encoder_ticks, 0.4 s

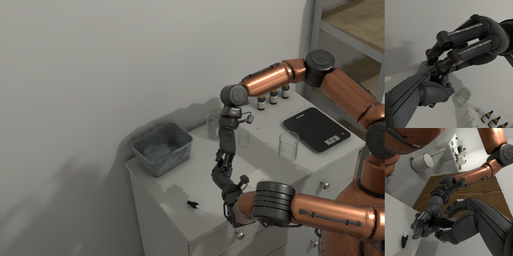R joints 46 62 73 92 -42 56 -89, 525 -100 1061, 37 17 -91, -35 94 3, 37, tips 12 14 104, 20 64 105, 5 65 105, -8 34 55. L joints 1 69 11 99 -62 -56 86, 512 -153 1019, -17 -99 -1, -99 17 0, 0, tips 21 -54 89, 17 -34 56, 2 -30 52, -8 -29 48. Torso joints 182. Camera 318 1041 2218, 19 -73 -66, -98 -21 -5
2570,2749,2880,3100,1570,2684,1034,37,12,14,104,20,64,105,5,65,105,-8,34,55,2058,2833,2179,3173,1344,1405,3030,0,21,-54,89,17,-34,56,2,-30,52,-8,-29,48,182

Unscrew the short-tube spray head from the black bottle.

2646,2666,2847,3286,1470,2388,1156,37,13,14,104,20,65,105,6,65,105,-8,34,55,2058,2833,2179,3174,1345,1405,3029,0,23,-70,75,17,-35,49,2,-34,48,-8,-32,44,182
